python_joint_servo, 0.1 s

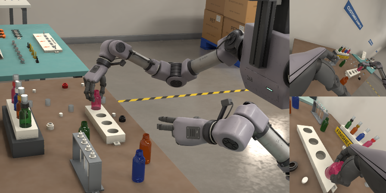R joints 30 45 89 64 -87 -26, 559 -480 86, -1 3 -100, 87 50 1, 37, tips 16 20 124, 23 72 126, 5 72 125, -12 43 56, -28 41 51. L joints 25 42 115 100 -71 45, 501 203 250, -26 -90 -34, -96 27 0, 96, tips 15 12 123, 26 -105 124, 5 -106 125, -11 -40 66, -27 -38 60. Torso joints 388. Base. Camera 1087 1306 787, -36 -86 -35, -93 37 5
right.servo_j([0.525, 0.786, 1.553, 1.120, -1.512, -0.446])
right.gripper.move(0.037)
right.move_thumb(0.016, 0.020, 0.124)
right.move_index(0.023, 0.072, 0.126)
right.move_middle(0.005, 0.072, 0.125)
right.move_ring(-0.012, 0.043, 0.056)
right.move_little(-0.028, 0.041, 0.051)
left.servo_j([0.439, 0.734, 2.013, 1.752, -1.240, 0.778])
left.gripper.move(0.096)
left.move_thumb(0.015, 0.012, 0.123)
left.move_index(0.026, -0.105, 0.124)
left.move_middle(0.005, -0.106, 0.125)
left.move_ring(-0.011, -0.040, 0.066)
left.move_little(-0.027, -0.038, 0.060)
torso.move(0.388)
base.move(0.000, 0.000, 0.000)

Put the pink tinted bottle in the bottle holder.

right.servo_j([0.524, 0.786, 1.552, 1.120, -1.511, -0.447])
right.gripper.move(0.041)
right.move_thumb(0.016, 0.017, 0.124)
right.move_index(0.023, 0.076, 0.126)
right.move_middle(0.005, 0.076, 0.125)
